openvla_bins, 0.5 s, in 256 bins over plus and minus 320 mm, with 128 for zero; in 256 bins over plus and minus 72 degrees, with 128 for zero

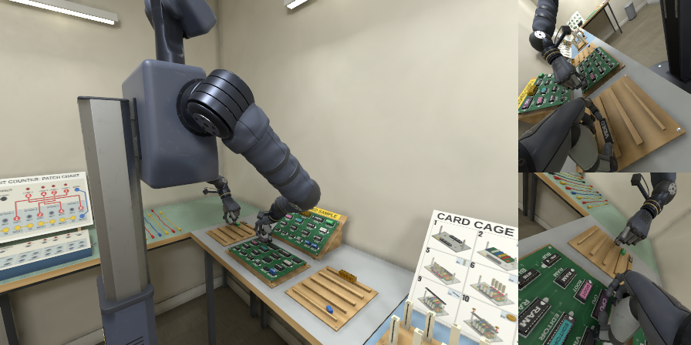R 18 309 1053, 0 98 20, -63 -15 76, 16, tips 16 24 104, 18 67 105, 7 44 74, -10 40 66, -21 39 59. L -152 266 1204, 1 98 18, -62 -14 77, 28, tips 16 -18 107, 16 -78 108, 6 -44 65, -10 -42 58, -22 -42 53. Base. Camera 506, 0 -98 -18

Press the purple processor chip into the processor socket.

128 123 127 128 128 128 43 128 126 128 128 130 129 128 128 128 128 128 129 128 128 129 128 128 128 128 128 128 35 128 128 128 128 128 128 128 128 127 128 128 127 128 128 127 128 128 128
